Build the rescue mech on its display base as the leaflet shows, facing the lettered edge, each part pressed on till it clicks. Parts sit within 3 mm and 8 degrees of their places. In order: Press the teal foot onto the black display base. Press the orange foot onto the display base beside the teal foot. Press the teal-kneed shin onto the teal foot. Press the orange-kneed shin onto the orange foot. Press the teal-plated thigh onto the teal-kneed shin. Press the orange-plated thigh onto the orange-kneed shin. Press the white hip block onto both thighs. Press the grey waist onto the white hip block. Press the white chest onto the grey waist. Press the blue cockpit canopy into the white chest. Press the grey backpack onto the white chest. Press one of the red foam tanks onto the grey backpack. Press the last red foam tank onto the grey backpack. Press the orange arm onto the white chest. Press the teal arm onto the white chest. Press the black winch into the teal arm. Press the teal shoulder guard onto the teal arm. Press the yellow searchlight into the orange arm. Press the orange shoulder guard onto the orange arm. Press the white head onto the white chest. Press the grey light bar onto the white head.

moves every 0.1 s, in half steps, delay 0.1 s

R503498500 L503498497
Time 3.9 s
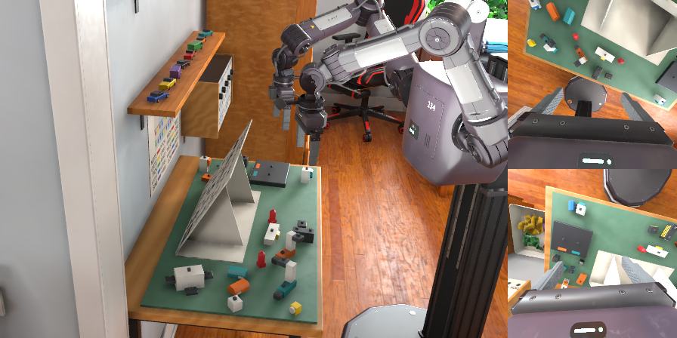C527 R532677684500600500521500402110e598587714 L545665596500600500480500598110e609566552

R504494498 L503494497
R503482497e494484497 L503482500e496486504
R503466497e494466497 L503466500e495468503
R503452500e496456496 L503454497e496460502
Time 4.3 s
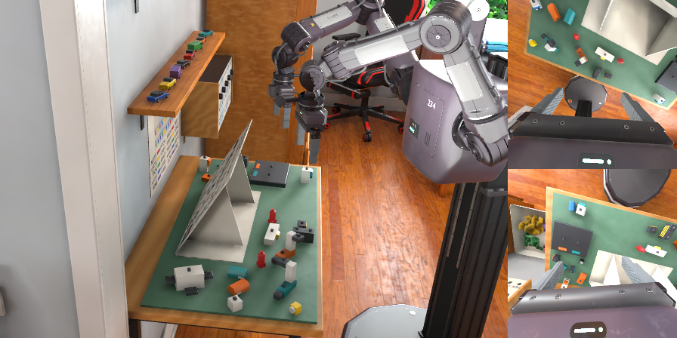C527 R532674684500600500521500402110e598585714 L545662596500600500480500598110e609565552

R503446500e498454496 L503448497e500460503
R501450499e497456495 L503452500e499460504
R503456497e496458496 L503456500e496462504
R504460498e496460499 L501460499e495462503
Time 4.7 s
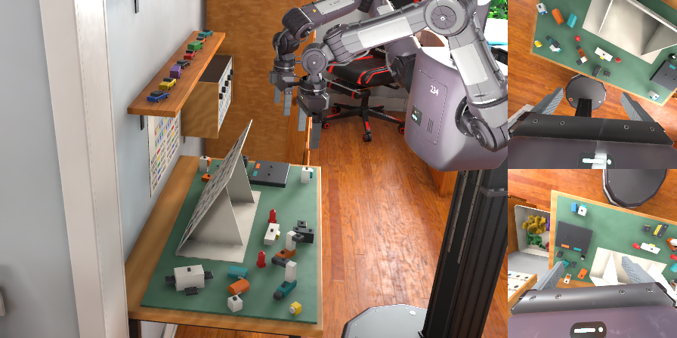C527 R532664684500600500521500402110e599575713 L545653596500600500479500598110e609555552

R503458500e496460499 L501458499e496462502
R501458499e494460497 L504458498e496462502
R503462497e494460497 L504464498e495464503
R504472498e493466499 L503474497e490468505
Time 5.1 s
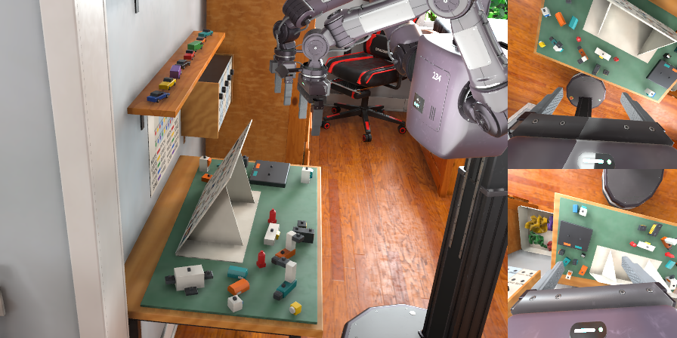C527 R532656684500600500521500402110e598567714 L545644596500600500480500598110e609546552

hold
hold
hold
hold
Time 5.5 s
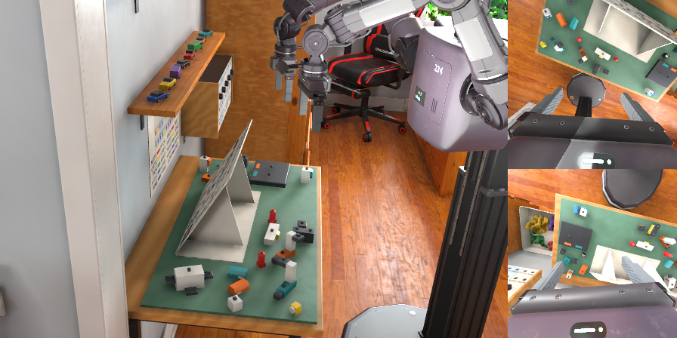C527 R532653684500600500521500402110e598562714 L545641596500600500480500598110e608542552

hold
hold
R503498500
R503500505500502500500
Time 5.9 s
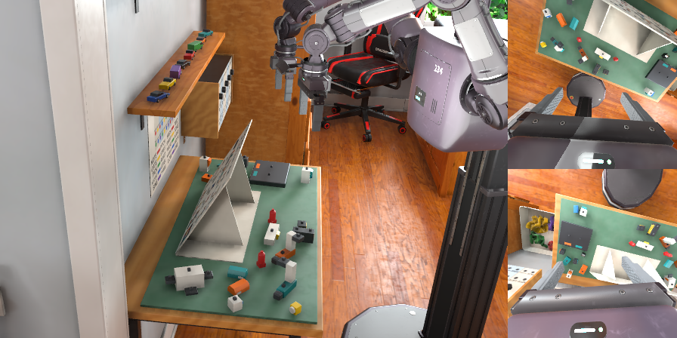C527 R532652684500600500521500402110e598562714 L545641596500600500480500598110e609542552

R506502514499506501500
R510502519500510503500
R513504525500510503500e515504511
R514508529499512501500e518506513
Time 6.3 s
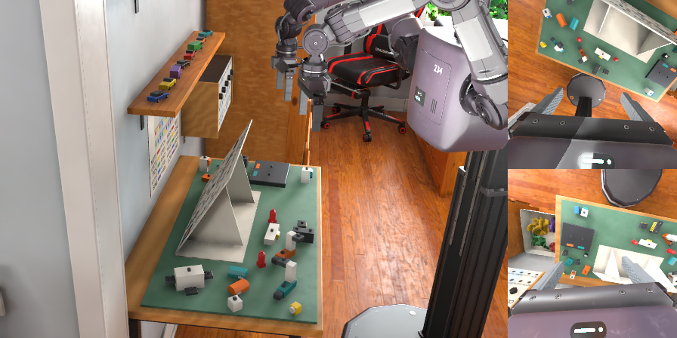C527 R533653687499600500516500401110e600564716 L545641596500600500480500598110e609542552

R517512532496516502500e521516519
R520516532496516502500e522522523
R523522531496516502500e524524524
R527528527494518500500
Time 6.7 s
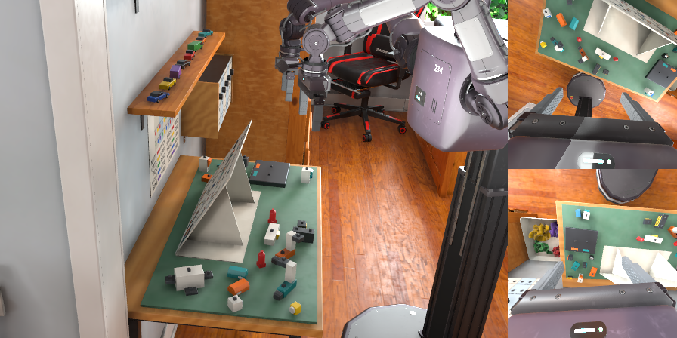C527 R536656694498600497506497400110e606567720 L545641596500600500480500598110e609542552

R528534520494518500500
R529538513493516499500e523542526
R529544504490516499500e520550526
R531550493489514498500e518554525
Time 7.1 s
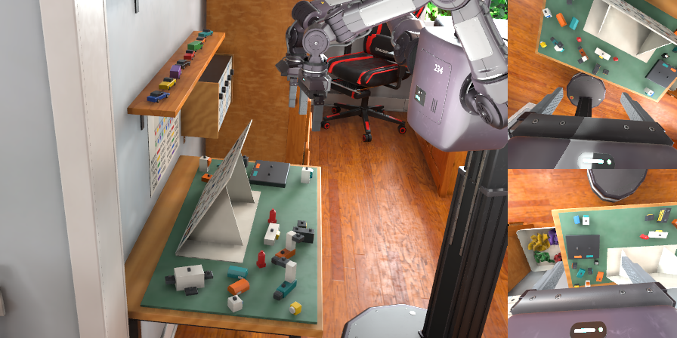C527 R541664699497600492493492401110e612575726 L545641596500600500480500598110e609542552

R529554480490510496500e508558521
R527554467490508496500e502562518
R526554456490506496500e495566514
R523552445490502496500e488566511
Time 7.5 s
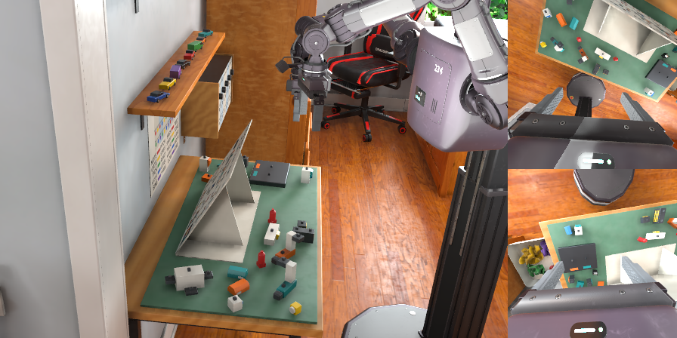C527 R547676695499599484483484403110e615587731 L545641596500600500480500598110e609542552

R519550437491498495500e478566507
R518544430491494495500e469558499
R517540427493492496500e464550498
R515534427497490497500
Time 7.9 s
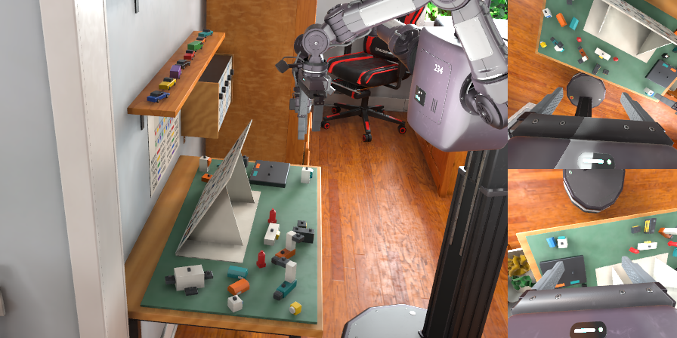C527 R551689680503597476484477404110e611600732 L545641596500600500480500598110e609542552

R513526428499486499500
R516524431500484500500e455538487
R514520437503484500500e452528484
R510514444506484503500e449512481
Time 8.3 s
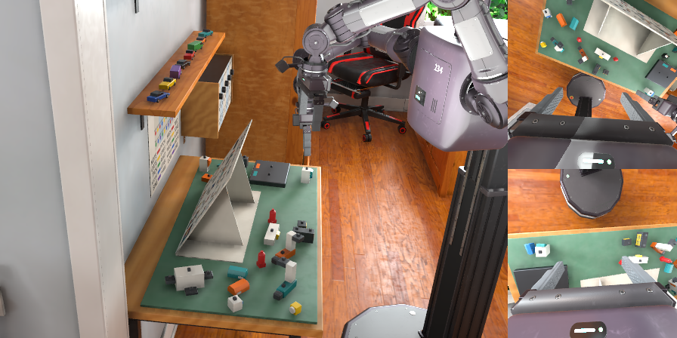C527 R554695664507597476494476403110e603609730 L545640596500600500480500598110e609542552

R509510454507484504500e451502480
R509508463509484502500e454498480
R508506470510484504500e455494478
R506504478510484507500e459486479
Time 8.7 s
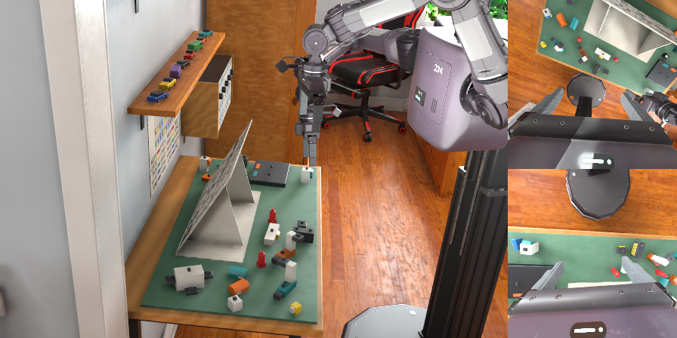C527 R555698655508598483507482402110e592611726 L545641596500600500480500598110e609542552

R505502486510486507500e466488481
R502500491513488506500e466488481
R501500496512490505500e468484479
R499498499510492507500
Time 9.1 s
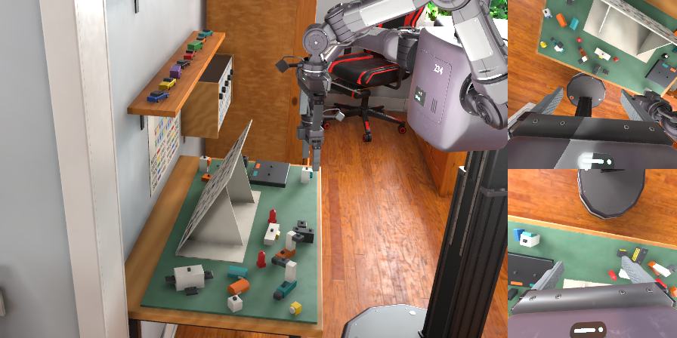C527 R556699652504600492518491402110e584608721 L545640596500600500480500598110e609542552

R499498501509492505500e479486487
R500498503507494504500
R500496503507496504500e487486491 Le495504503
R501498501
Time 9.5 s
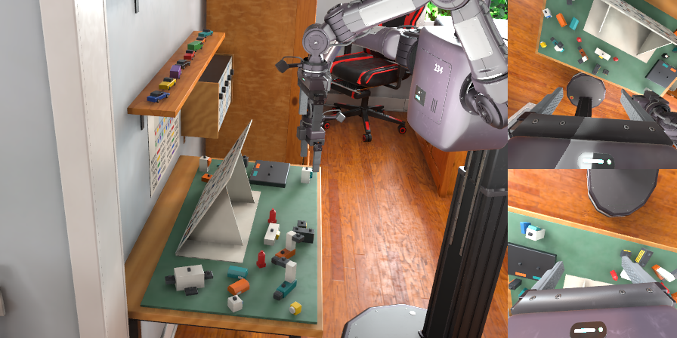C527 R555698653501600498523498403110e580605718 L545641596500600500480500598110e609542552

R500498500501498501500
hold
hold
hold
hold
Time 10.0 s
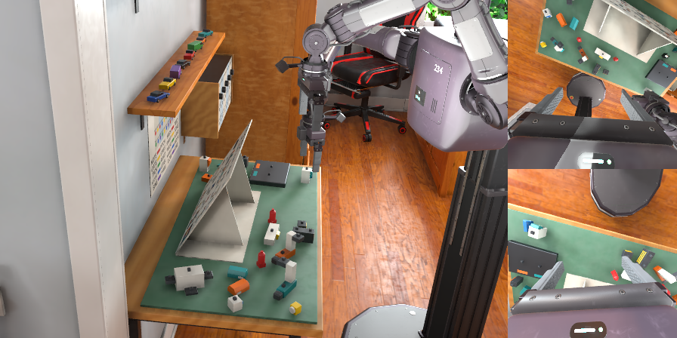C527 R555698653500600500524500403110e579604718 L545641596500600500480500598110e608542552

hold
R504496498
R505496497
R503498497
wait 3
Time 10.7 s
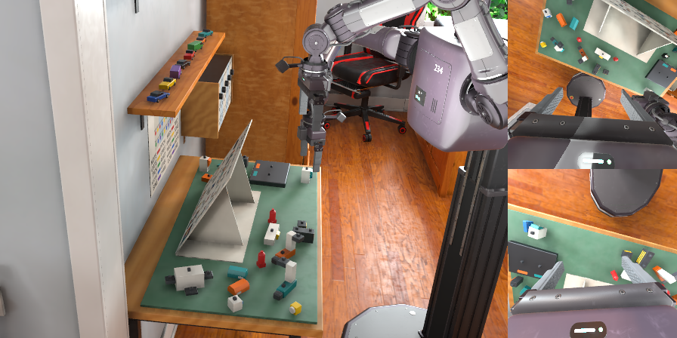C527 R555698653500600500524500403110e579604718 L545641596500600500480500598110e609542552

L504500498500498500500
L504500498500496500500
L504500498500492500500
L505502497501486501500
L507504495503480500500
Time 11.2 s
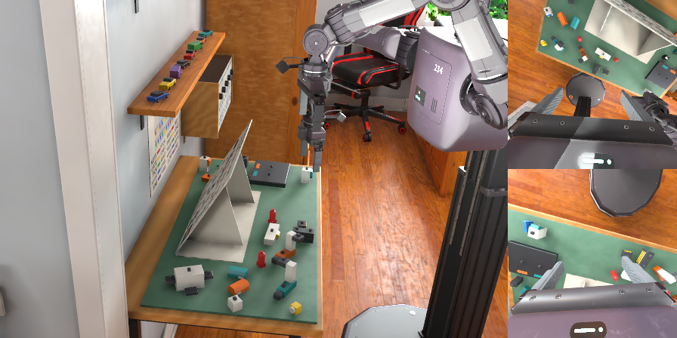C527 R555698653500600500524500403110e579604718 L545641596500600500476500597110e608542552

L510504495501476499500
L508504497501474499500e496504499
L508506497501468499500
L511506497501464499500
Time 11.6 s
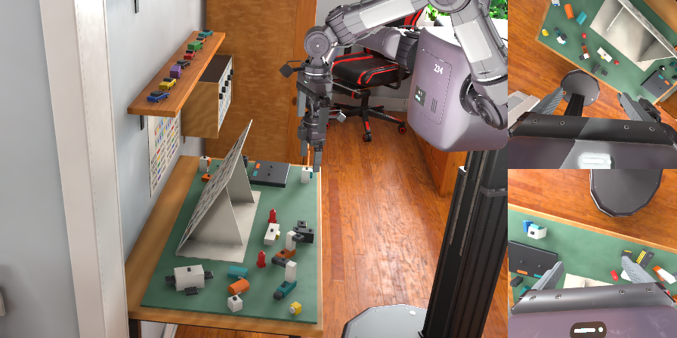C527 R555698653500600500524500403110e579604718 L546642596501600501462499593110e608543549

L512506495501460499500
L512508492501456499500e491506489
L514510494501452499500e492506490
L515510492500450497500e491508486
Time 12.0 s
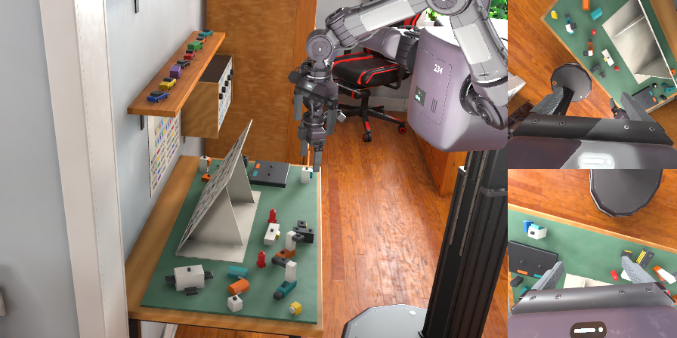C527 R555698653500600500524500403110e579604718 L548644595502600502434499575110e606543546

L517508493500446497500e488510484
L515508492500442497500e489510482
L516510491501440496500e489510482
L518510489500438497500e489510479
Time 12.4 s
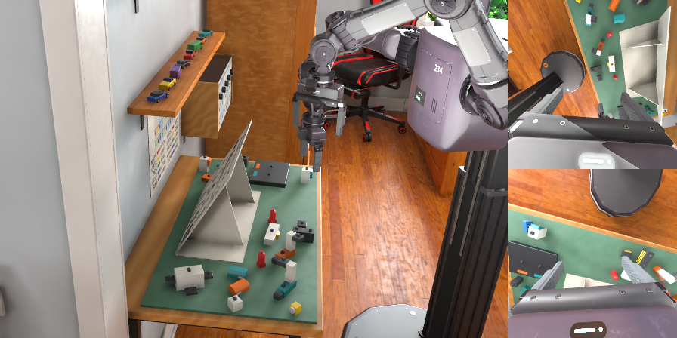C527 R555698653500600500524500403110e579604718 L550646594503600503411501547110e605545542

L518510489500434497500e489512479
L519510490498432496500e489514479
L518510489498430496500e489514479
L518510489498428496500e489514477
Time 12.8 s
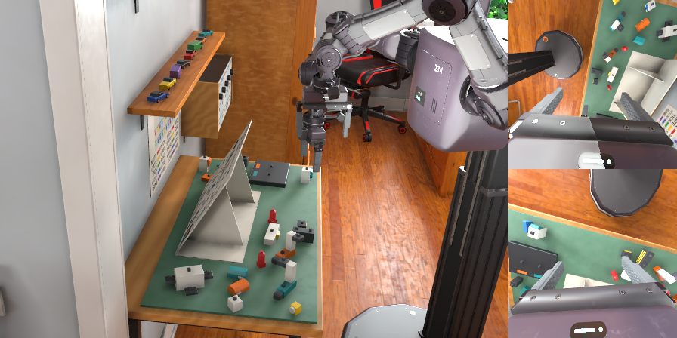C527 R555698653500600500524500403110e579604718 L554649592504600504400504492110e603547537

L521510486498428496500e489514477
L521508486498428496500e490514475
L521508486497426495500e490516478
L519508485497426495500e490518478
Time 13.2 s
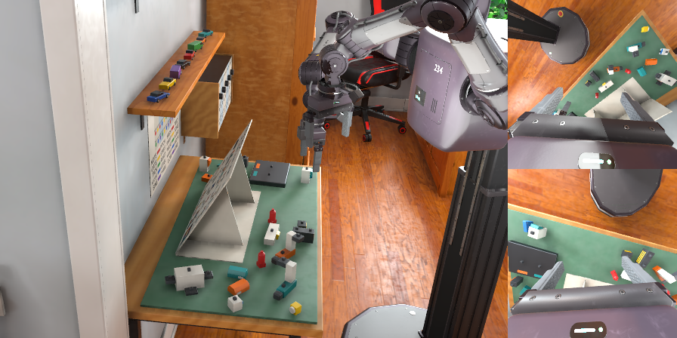C527 R555698653500600500524500403110e579604718 L558651589504600505420507441110e602550530

L519508485496426496500e492518476
L518508483496426496500e493516478
L518508483497426497500
L518506483497426497500
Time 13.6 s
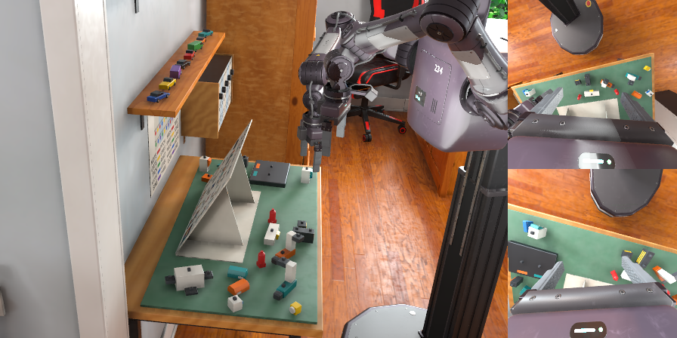C527 R555698653500600500524500403110e579604718 L561653586505600505465507407110e600553525

L519506482496426496500
L516506482494428497500
L516506482496430499500
L516504482496432499500
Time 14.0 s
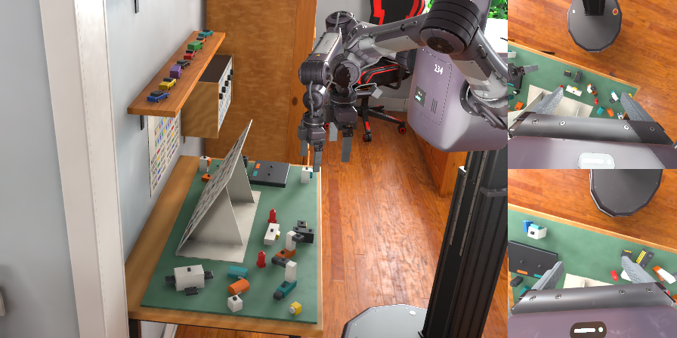C527 R555698653500600500524500403110e579604718 L564655583504600505521504402110e599558519

L516504482496434499500
L513504482496436499500
L513504482497440497500
L513504482497442500500
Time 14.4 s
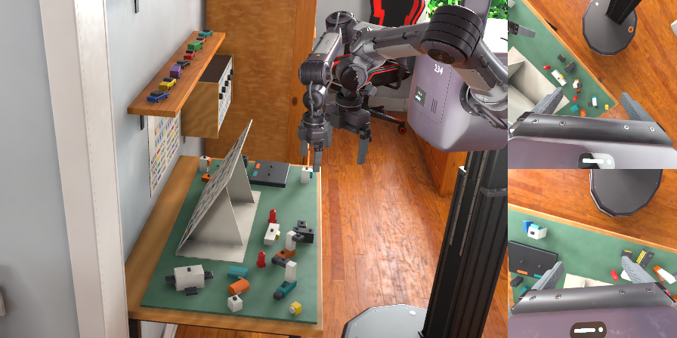C527 R555698653500600500524500403110e579604718 L567656579503600503566501425110e599561514

L512502484497444500500
L512502484497448500500
L510502482497450500500
L511502485497454500500
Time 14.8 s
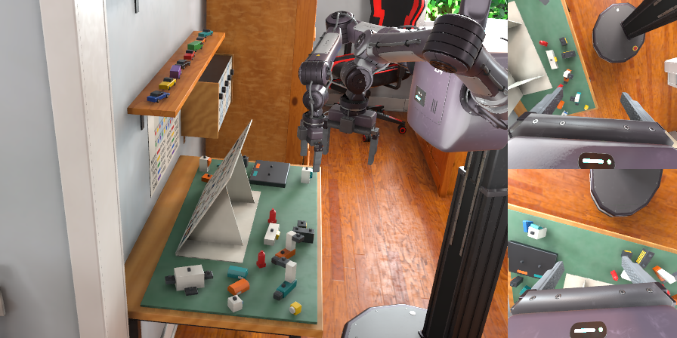C527 R555698653500600500524500403110e579604718 L569657576502600503591499459110e600564510

L509502487497458500500
L509502487497462500500
L508502488499466501500
L508502488499472501500
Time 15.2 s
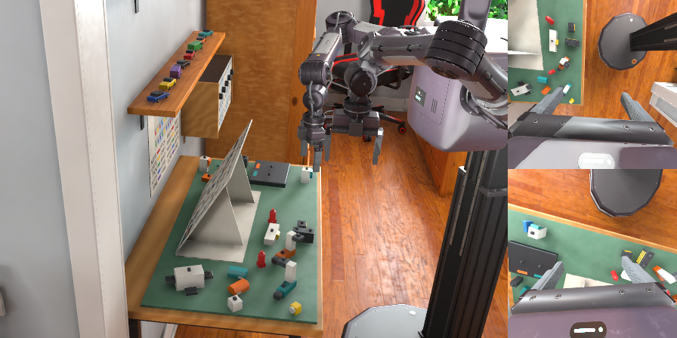C527 R555698653500600500524500403110e579604718 L571657573501600501599499488110e600566507

L507500490499476501500
L507500493499478501500
L505500494500482500500
L504500496500488500500
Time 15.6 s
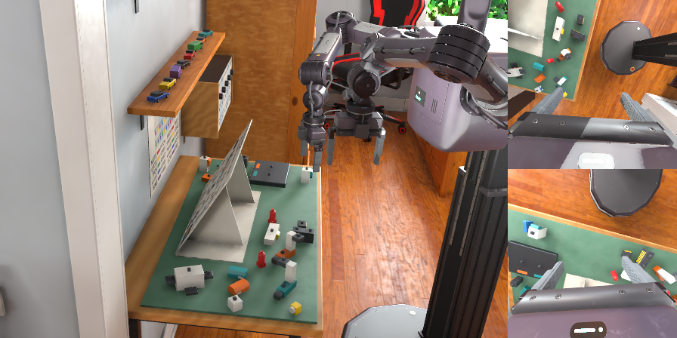C527 R555698653500600500524500403110e579604718 L572658571500600500599500512110e601568505

L504500496500492500500
hold
hold
hold
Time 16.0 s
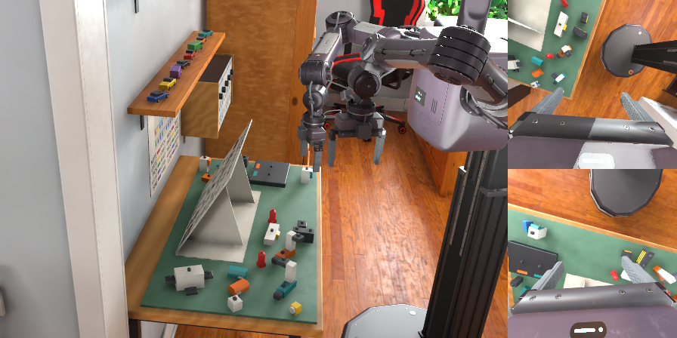C527 R555698653500600500524500403110e579604718 L572658570500600500598500518110e601568505

hold
hold
L504498498
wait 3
B502498498
B507492490
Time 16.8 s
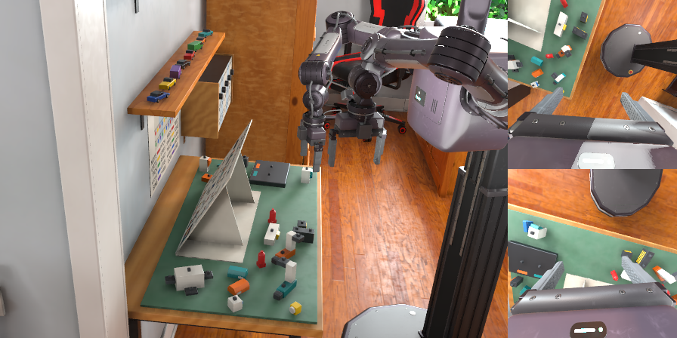C527 R555698653500600500524500403110e579604718 L572658570500600500598500518110e601568504

B516484479
B524474469
B531466460
B536460452
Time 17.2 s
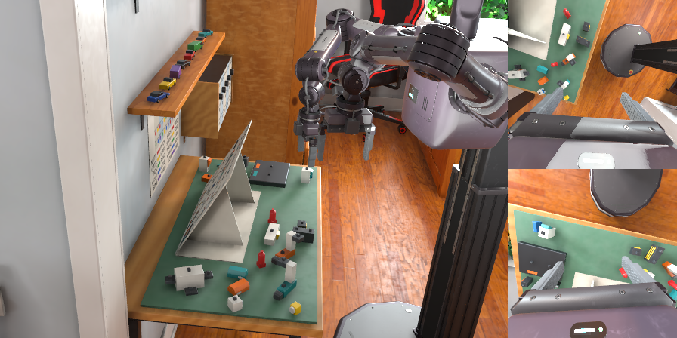C527 R551698663500600500519500402110e578604727 L564657579500600501599500513110e588568513

R503500505500500500500 B540456446
B541453444
B541453444
B539456447
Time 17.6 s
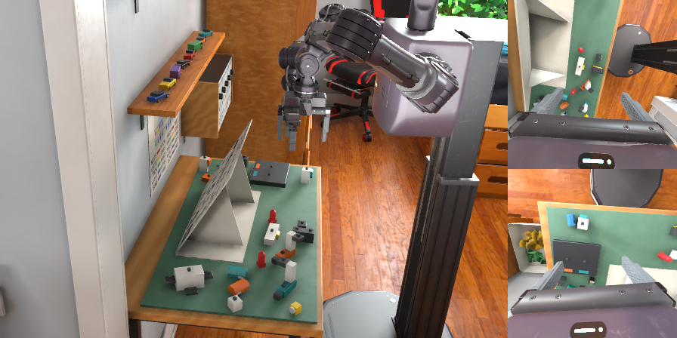C527 R540698696500600500503500400110e578604754 L539658611501600500600499497110e553568541

B535460452
B530466459
B524474467
B516483478
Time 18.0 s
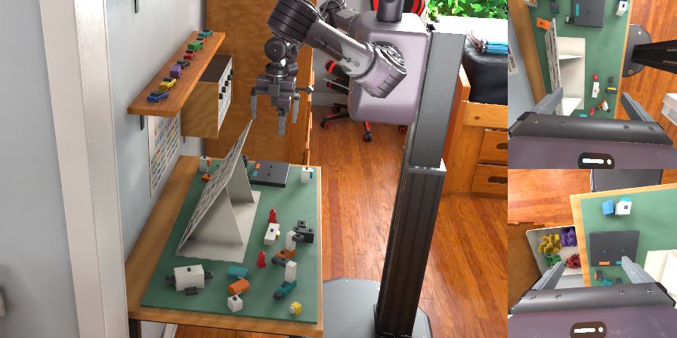C527 R536699728500600500488500401110e582604778 L522658644501600500598499482110e526568571

L504498490 B508492490
hold
hold
hold
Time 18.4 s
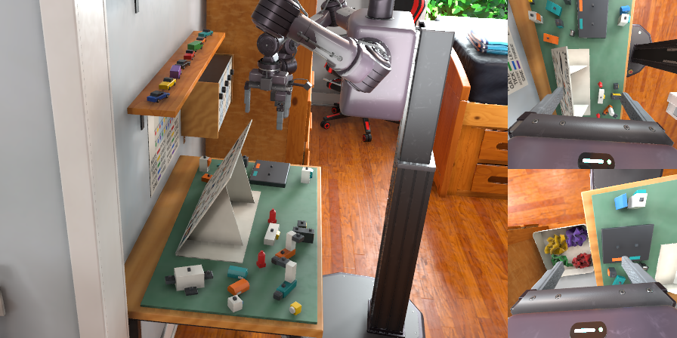C527 R536698736500600500484500401110e584604785 L519658652500600500597500478110e519568579

hold
R499502504
hold
hold
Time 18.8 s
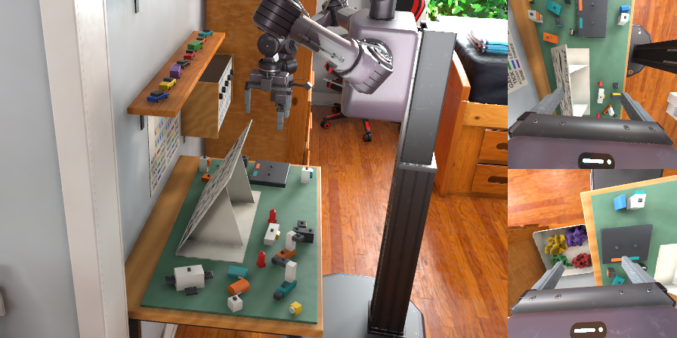C527 R536698735500600500484500401110e584604784 L519658652500600500597500478110e519568580

hold
R499508486500500500474
R493522475
R486542455
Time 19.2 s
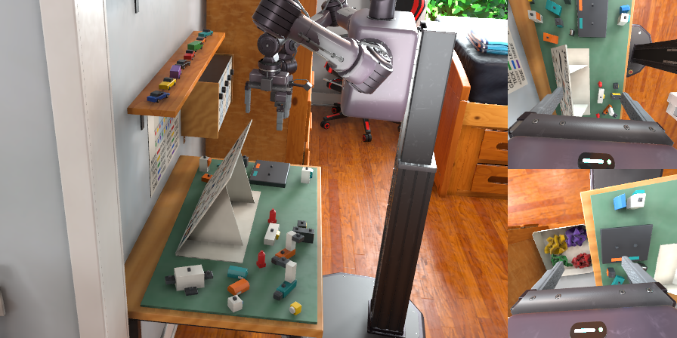C527 R536699734500600500484500401110e583604784 L519658652500600500597500478110e519568580

R480560436501498501500
R476574419
R474580412e403544440
R477572420
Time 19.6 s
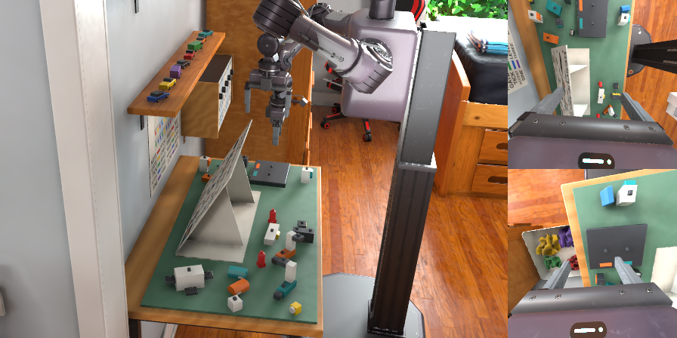C527 R531712721500600500485500401084e566610777 L519658652500600500597500478110e519568580

R482556436500498500500
R491536457
R494520476
R498510490
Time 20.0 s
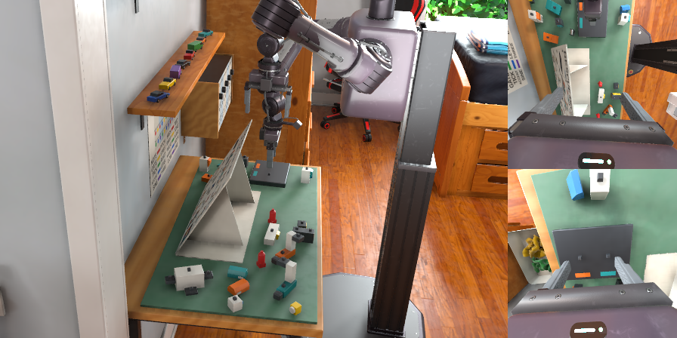C527 R527725707501600501485501401084e552619765 L519658652500600500597500478110e519568580

hold
hold
hold
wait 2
R501498501
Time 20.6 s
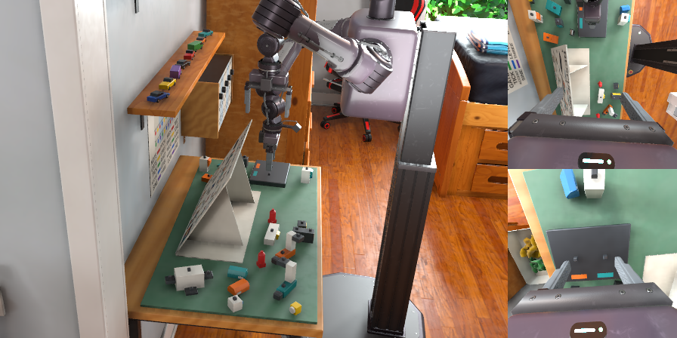C527 R527726706500600500485500401084e552620764 L519658652500600500597500478110e519568580

hold
hold
hold
R503506503
R504512504
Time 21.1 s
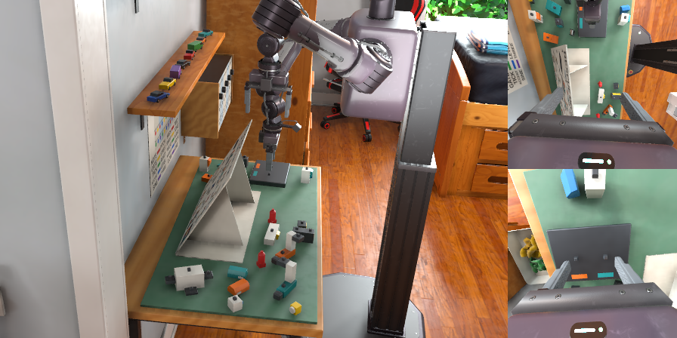C527 R527727706500600500485500401084e552620765 L519658652500600500597500478110e519568580

R504522504
R503528503499502501495
R503522500
R503512500
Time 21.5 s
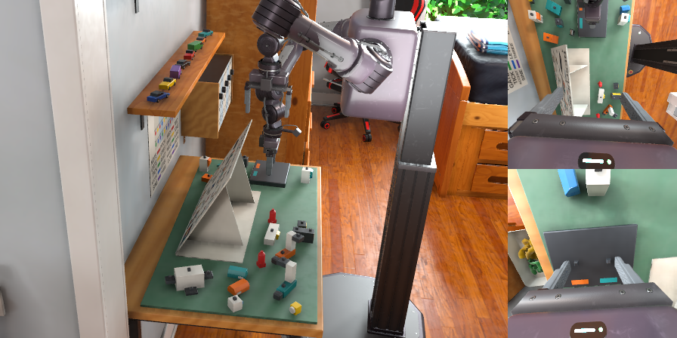C527 R527731707500600500485500401084e553622765 L519658652500600500597500478110e519568580

R503506500500500500495
R501500499500500500495
R501498499501500501495
R501498499501500501495
